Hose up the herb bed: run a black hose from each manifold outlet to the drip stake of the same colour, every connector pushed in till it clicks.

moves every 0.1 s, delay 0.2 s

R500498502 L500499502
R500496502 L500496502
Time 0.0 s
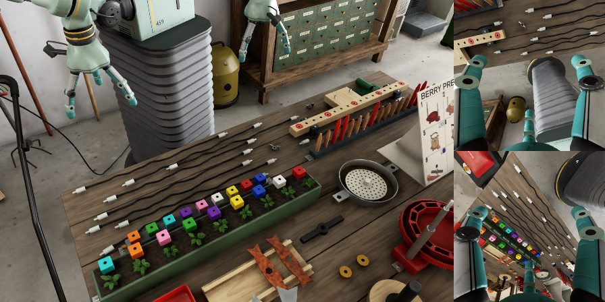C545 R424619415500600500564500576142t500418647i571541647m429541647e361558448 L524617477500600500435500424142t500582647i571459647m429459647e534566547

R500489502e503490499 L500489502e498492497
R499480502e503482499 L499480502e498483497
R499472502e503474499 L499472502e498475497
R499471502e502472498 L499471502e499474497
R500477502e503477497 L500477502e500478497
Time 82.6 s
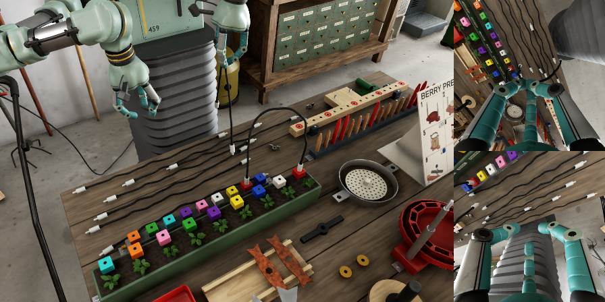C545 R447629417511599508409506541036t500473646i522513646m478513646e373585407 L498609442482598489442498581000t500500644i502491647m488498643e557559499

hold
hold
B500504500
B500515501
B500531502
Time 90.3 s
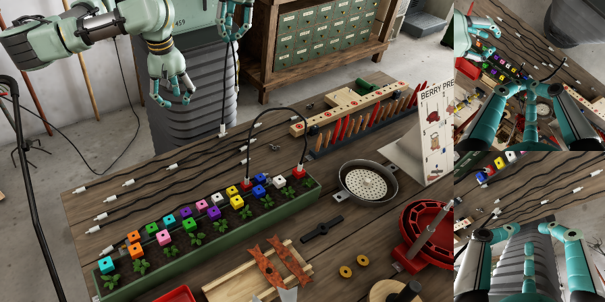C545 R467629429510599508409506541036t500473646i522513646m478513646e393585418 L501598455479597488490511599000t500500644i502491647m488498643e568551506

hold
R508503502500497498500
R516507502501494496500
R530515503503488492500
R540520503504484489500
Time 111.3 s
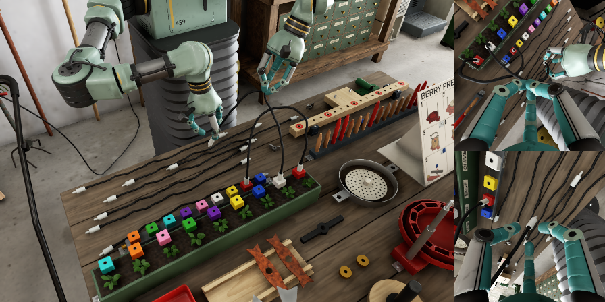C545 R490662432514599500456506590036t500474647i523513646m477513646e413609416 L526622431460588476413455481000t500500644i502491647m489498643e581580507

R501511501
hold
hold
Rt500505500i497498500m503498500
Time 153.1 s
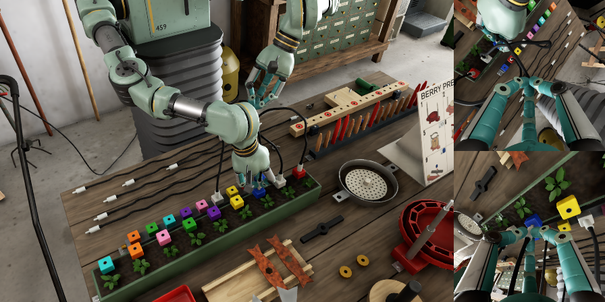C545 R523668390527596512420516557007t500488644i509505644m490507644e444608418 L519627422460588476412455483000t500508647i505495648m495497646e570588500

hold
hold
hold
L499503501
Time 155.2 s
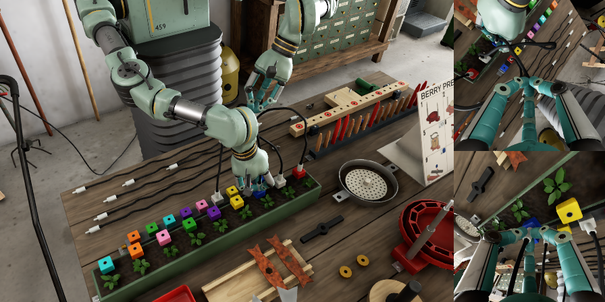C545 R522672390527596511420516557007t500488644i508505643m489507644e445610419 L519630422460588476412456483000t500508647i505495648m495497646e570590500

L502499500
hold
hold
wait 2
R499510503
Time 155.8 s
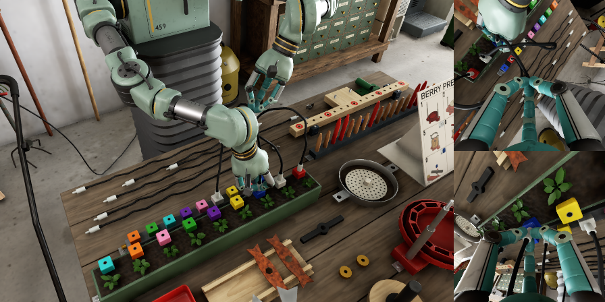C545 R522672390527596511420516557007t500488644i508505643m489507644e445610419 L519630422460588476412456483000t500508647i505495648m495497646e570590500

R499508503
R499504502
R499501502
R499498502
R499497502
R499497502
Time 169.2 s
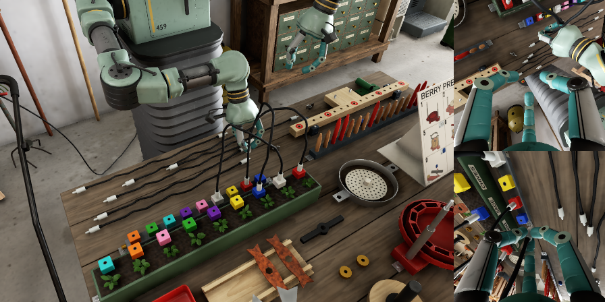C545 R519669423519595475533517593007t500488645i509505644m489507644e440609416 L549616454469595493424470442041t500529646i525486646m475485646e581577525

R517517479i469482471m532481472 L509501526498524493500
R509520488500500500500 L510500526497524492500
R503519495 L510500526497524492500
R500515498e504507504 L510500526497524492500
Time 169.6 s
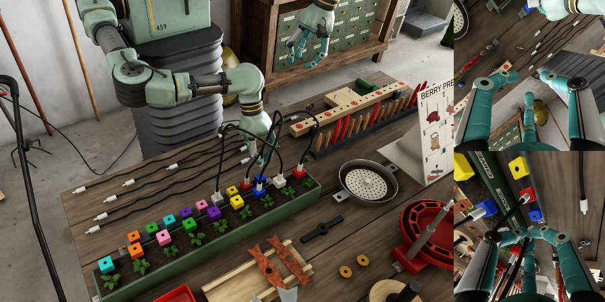C545 R526674415519595475534517592007t500488644i509506644m489507644e445611419 L552617462475597498409476465041t500529646i525486646m475485646e582574531

R499509500e503501502 L509500527498524492500
R498505500e503498501 L509501526498524492500
Re501497500 L509501526498525492500
L510500526498525492500
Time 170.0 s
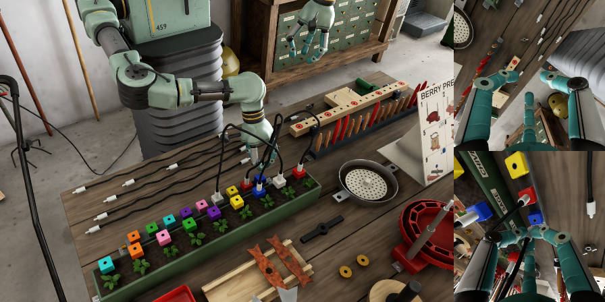C545 R527678415519595475534518592007t500488644i509506644m489507644e446612420 L556618470483599500402483491041t500529646i525486646m475485646e583572537

L510500526498524492500
L510500527498524492500
L509501527498524492500
L508500524498522493500
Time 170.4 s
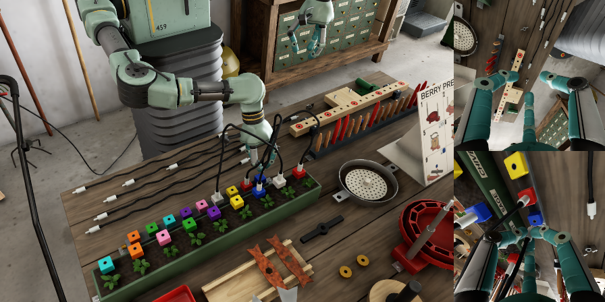C545 R526678415519595475534518592007t500488644i509506644m489507644e446611419 L560618478492600501402492517041t500529646i525486646m475485646e583571544

L507500520498519494500
L504499514499513496500
hold
L500499504500503499500
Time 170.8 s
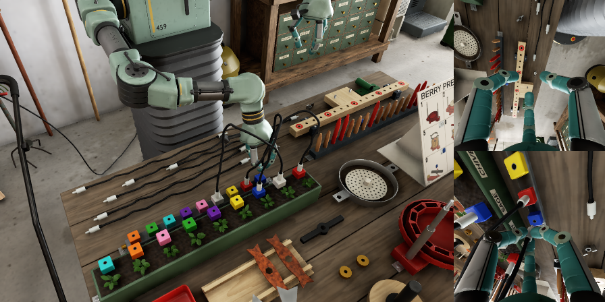C545 R526678415519595475534518592007t500488644i509506644m489507644e446611419 L563619485499600500408499538041t500529646i525486646m475485646e584571552

L499499501
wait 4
R498498500 L497498499
hold
R497499500
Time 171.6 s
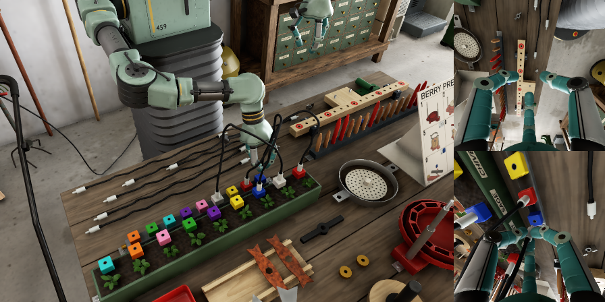C545 R526678415519595475534518592007t500488644i509506644m489507644e446611419 L563619486500600500409500541041t500529646i525486646m475485646e584570552

hold
hold
hold
hold
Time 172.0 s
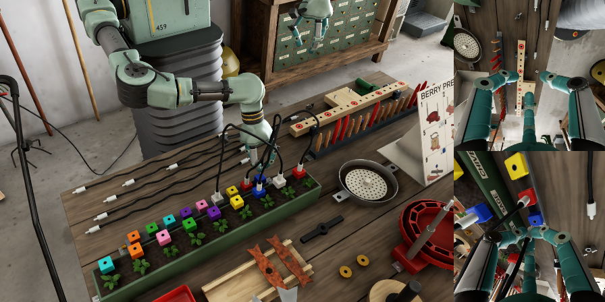C545 R526678414519595475534517592007t500488644i509506644m489507644e445611419 L563619485500600500409500541041t500529646i525486646m475485646e584570552

hold
hold
hold
hold
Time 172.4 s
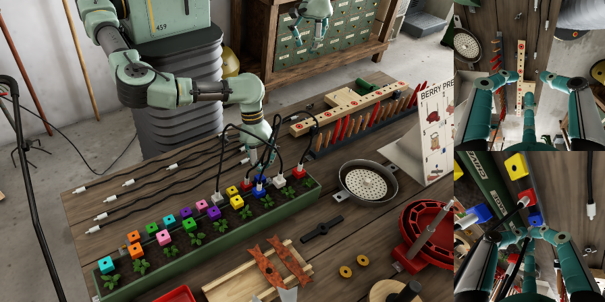C545 R526678415519595475534518592007t500488644i509506644m489507644e445611419 L563619485500600500409500541041t500529646i525486646m475485646e584570552

hold
R499500500502500500500
R499502501503500500500
R499506501
R498508501503500500500
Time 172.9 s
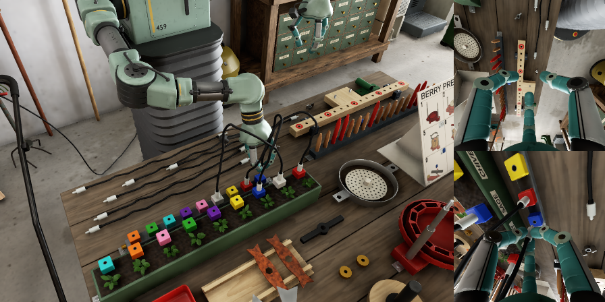C545 R526679414519595475534517592007t500488644i509506644m489507644e445611419 L563619485500600500409500541041t500529646i525486646m475485646e584570552

R498510500
R498510500
R498508500
R499506501
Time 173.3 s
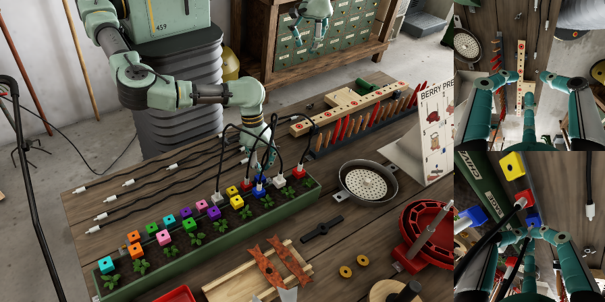C545 R526681415519596478534514593007t500488644i509506644m489507644e445614420 L563619485500600500409500541041t500529646i525486646m475485646e584570552

L498499501
hold
hold
hold
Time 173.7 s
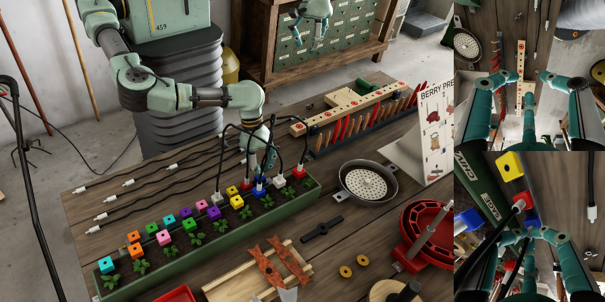C545 R526683415519596478534514593007t500488644i509505644m489507644e445615420 L563619485500600500409500541041t500529646i525486646m475485646e584570552

hold
R498502500
R498503500
R498504500
R498506500
R498509500
R498510501
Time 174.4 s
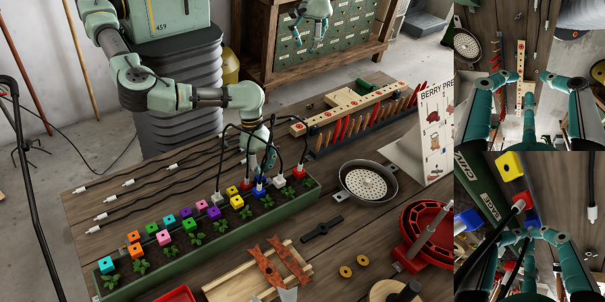C545 R526684415519596478534514593007t500488644i509506644m489507644e445615420 L563619485500600500409500541041t500529646i525486646m475485646e584570552

R498513501
R497515501500500501500
R497516500
R497516500
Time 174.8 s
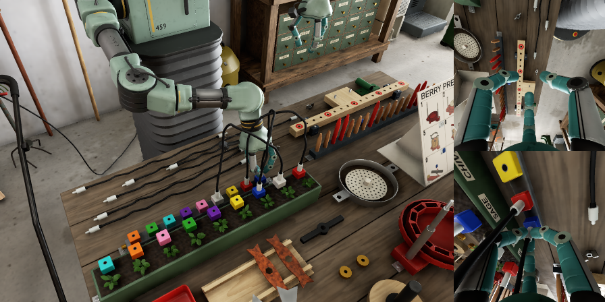C545 R526684415520596478534515593007t500489644i508505644m489507644e445616420 L563619486500600500409500541041t500529646i525486646m475485646e584570552

hold
hold
hold
R498510500
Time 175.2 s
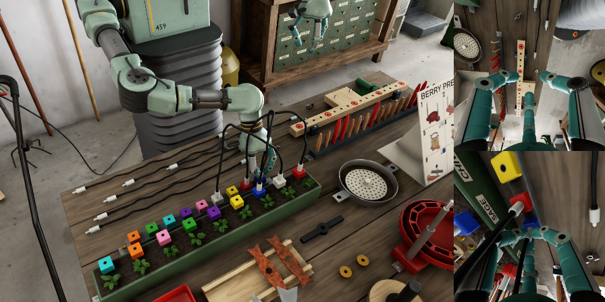C545 R526685415519596478534515593007t500488644i508505644m489507644e446616421 L563619486500600500409500541041t500529646i525486646m475485646e584570552

R498508500t500526483i470482473
R498504500
R498501500
R499499500
R499497500
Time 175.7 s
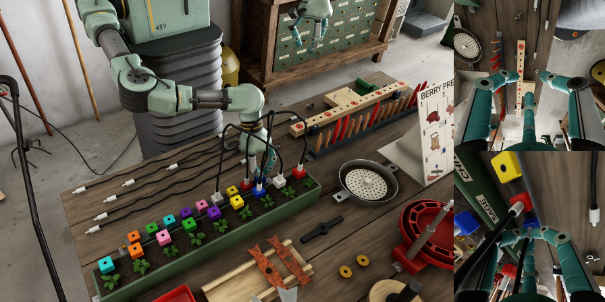C545 R526685415519596478534515593007t500488644i508506644m489507644e446616421 L563619485500600500409500541041t500529646i525486646m475485646e584571552

hold
hold
hold
Rt500514493i483490488m518489489
Rt500501500i499500500m501500500
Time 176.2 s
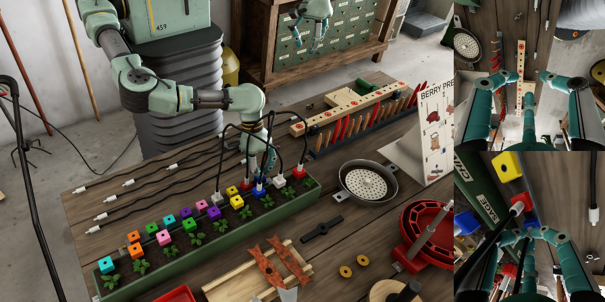C545 R526685415518596478534514593007t500488644i509506644m489507645e446616420 L563619485500600500409500541041t500529646i525486646m475485646e584570552

Rt500499500i501501500m499501500
Rt500498499i502501499m498501499
Rt500497499i502501499m498501499
Rt500493500i507504500m494503500
Rt500492501i509505501m493503501
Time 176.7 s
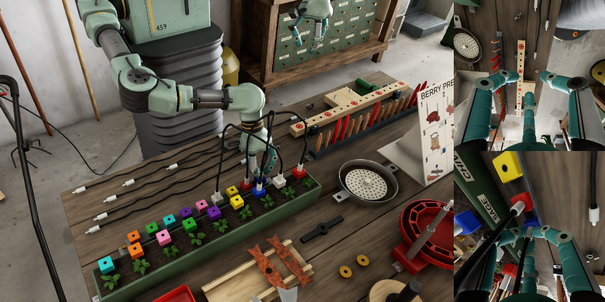C545 R526685414518596478534515593013t500486645i511507645m487509645e446616420 L563619485500600500409500541041t500529646i525486646m475485646e584570552

R498498501t500494502i508504502m494502502
Rt500496501
Rt500498501
hold
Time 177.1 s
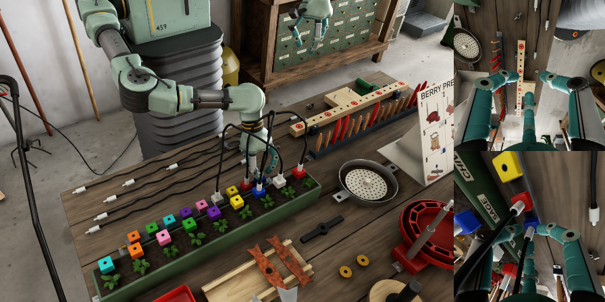C545 R526685415518596478534515593031t500477646i520512646m480512646e446616420 L563619485500600500409500541041t500529646i525486646m475485646e584570552

hold
Lt500503501i503499501m497499501
Lt500515504i513492504m486493504
Lt500532504i530483504m470483504
Lt500540501i539478500m461477500
Lt500535497i533481496m467481496
Lt500523495
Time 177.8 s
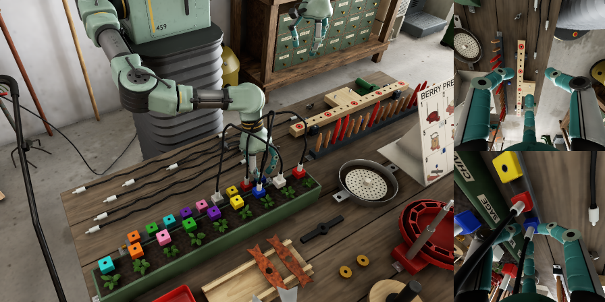C545 R526685415518596478534515593032t500476646i521512646m480512646e446615420 L563619485500600500409500541088t500552651i545474651m455474651e584570552

Lt500511497
hold
hold
hold
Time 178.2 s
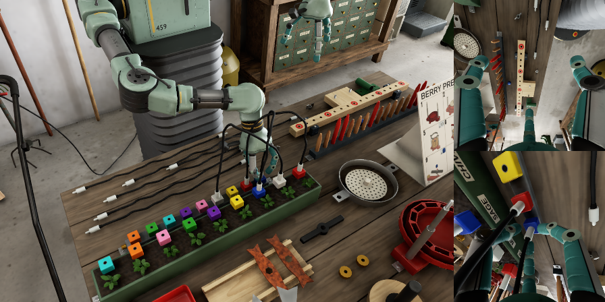C545 R526685414518596478534515593032t500476646i521512646m480512646e446615420 L563619485500600500409500541142t500582647i570460647m429459647e584570552

R498493501
R497487503t500498500i502501500m498502500
R493477507
R488469513t500498500i502501500m498501500
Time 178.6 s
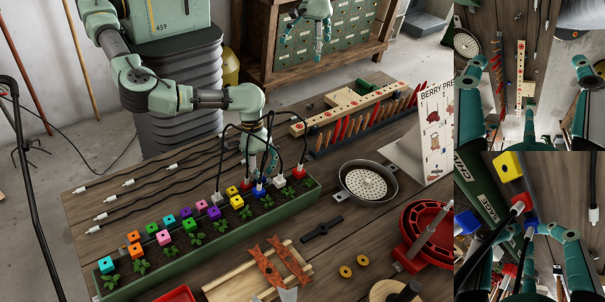C545 R526685415518596478534515593032t500476646i521512646m480512646e446615420 L563619485500600500409500541142t500582647i571459647m429459647e584570552

R480464522
R473463530 Lt500495500i496502500m504502500
R468461536 L495499498500501500500t500487500i490506500m511506500
R465459540 L491501494500502500500t500488500i490506500
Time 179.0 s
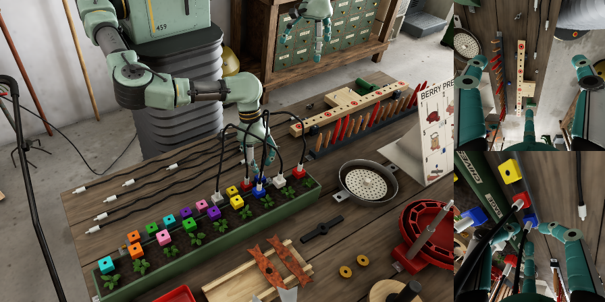C545 R523675419519596478534515593036t500474647i523513646m477513646e442609417 L563619485500600500409500541142t500582647i571459647m429459647e584570552

R463457542 L479506484500505500500t500490500i491505500m509505500
R460456540 L468510475500508499500t500494500i491505500m509505500
R455460528500498500500 L457514466500510499500t500495500i490505500m510506500
R449465513501496501500 L451516461500512500500t500495500i491505500m510505500
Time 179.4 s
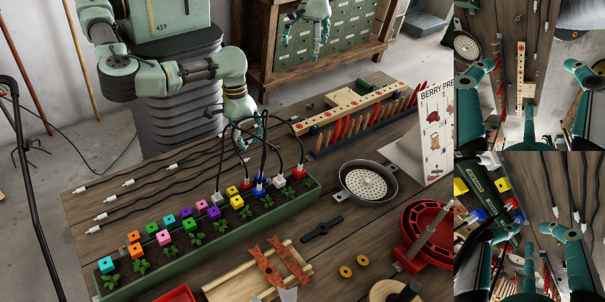C545 R512663431519596478534515593036t500474647i523513646m477513646e437600413 L560620483499600500410500543119t500567647i558466647m441466647e584570547

R443471495501494501500 L449517459500512500500t500494500i491506500m510505500
R438475483501493501500 L448517458500512500500t500493500i490506500m510506500
R436477475500492501500 L448518458499512500500t500492500i490506500m510506500
R435478473500491501500 L448518459499513500500t500491500i490506496m510506495
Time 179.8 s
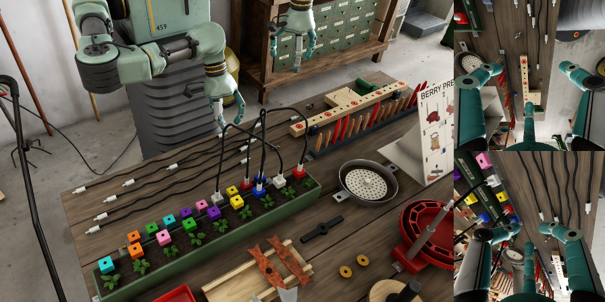C545 R497653435519596479530515594036t500474647i523513646m477513646e423593409 L546625471500600500416500554096t500560647i547473647m454473647e580571529

R435479472500491502500 L448518460499513500500t500491500i490506491m510506491
R435479472500491502500 L449517459499513500500t500492500i489506488m511507487
R435479471500491502500 L449518459500512500500t500489495i490506490m510506490
R435479471500491501500 L449518459500512501500t500488491i490505494m509505495
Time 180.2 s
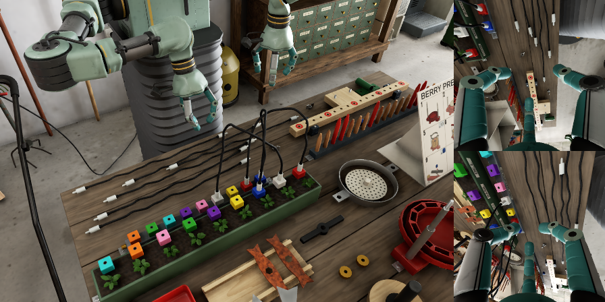C545 R479647427520596481522515596036t500474647i523513646m477513646e405590406 L532631459500600500423500564071t500551647i535480643m466480642e575572515

R435479472501491501500 L449518459500512501500t500488488i491505497m509505498
R435479472501491501500 L449518460499513501500t500488490i494503499m505503499
R435479472500491502500 L450518460499513500500t500491495i495503500m505503500
R436479472500491502500 L450518460499513500500t500493498i496503500m504502500e454516454
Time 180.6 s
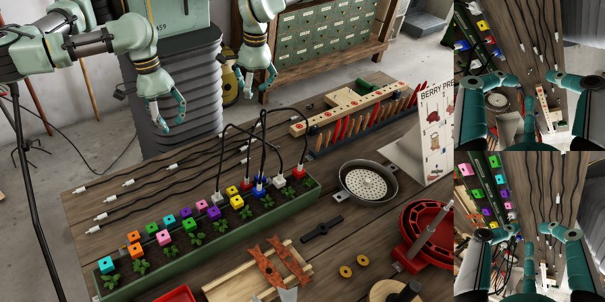C545 R457640417521596483511515598036t500474647i523513646m477513646e373586411 L514637444500600501433499574039t500534636i522487633m479488633e562576493

R436479472500491501500 L450518460499512500500t500495499i497502500
R436479472500491501500 L450518460499512500500t500496500
R436479473500491501500 L450517460499512500500t500495500
R438479474500491501500 L452517461499512500500t500497499i498501499m502501499
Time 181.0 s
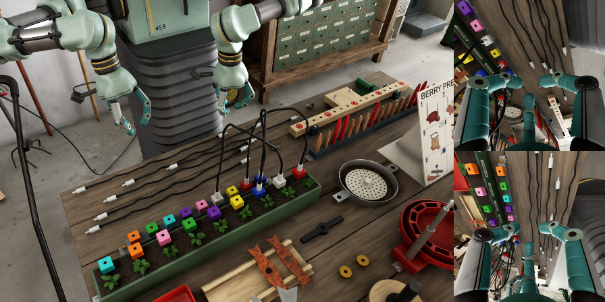C545 R436634407521597486502514599036t500474647i523513646m477513646e352585421 L499643431500600500444499583027t500525633i517490633m483490633e547580479

R447482478500492501500 L459514467499511500500t500493497i492505495m508505495
R458486482500494501500 L467511474499509500500t500499499i498501499m502501499
R475491490 L480506485t500495498i494503497m506503497
R488494495 Lt500501502i504497503m496498503
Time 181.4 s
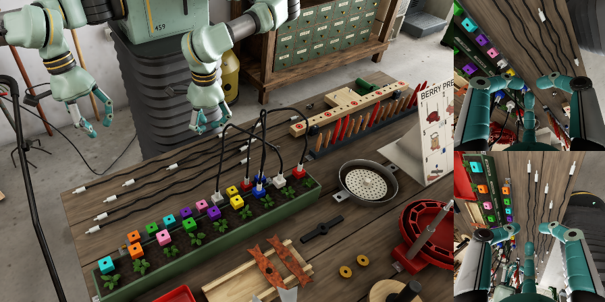C545 R418628399522597488493514599036t500474647i523513646m477513646e340586431 L484649419500600500455500589016t500519631i513493630m487493630e531583469

L498500499
hold
hold
hold
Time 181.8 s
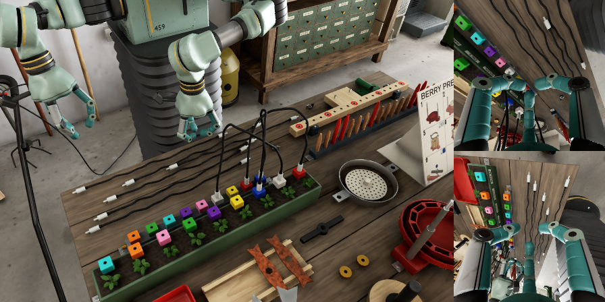C545 R413627396521597488491514599036t500474647i523513646m477513646e338586432 L480650416500600500458500591019t500519632i515491632m485491632e528583468

hold
hold
R502498503 L501499502
L502499503
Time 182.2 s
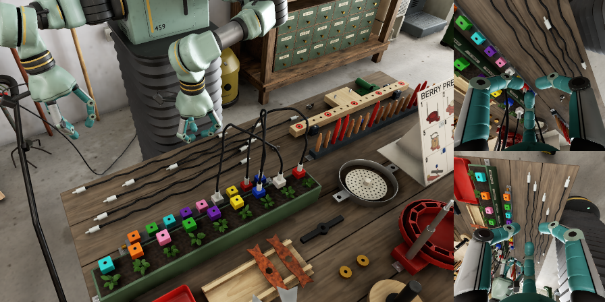C545 R413627396521597488491514599036t500474647i523513646m477513646e338586432 L480650416500600500458500591021t500519633i516490633m484491633e528583468

hold
hold
hold
R500499501 L500498501
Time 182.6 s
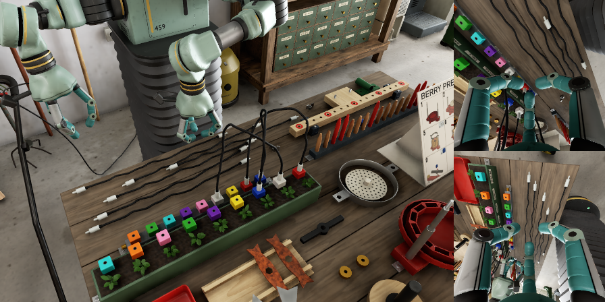C545 R413626397521597488491514599036t500474647i523513646m477513646e338586432 L480650416500600500458500591021t500519633i516490633m484491633e528584468

hold
B500496500
B499486499
B498472499
B498463498
B498461498
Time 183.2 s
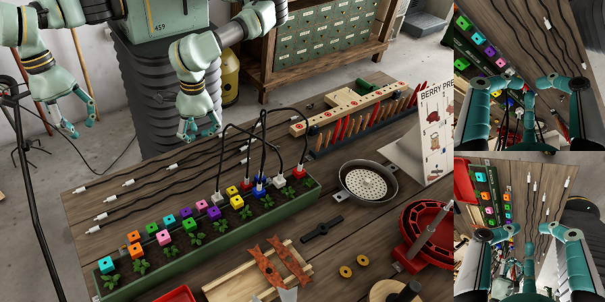C545 R412626396521597488491514599036t500474647i523513646m477513646e337586431 L480650415500600499458500591021t500519633i516490633m484491633e526583467

B499469498
B499484499
R508495505499499501500
R511494507
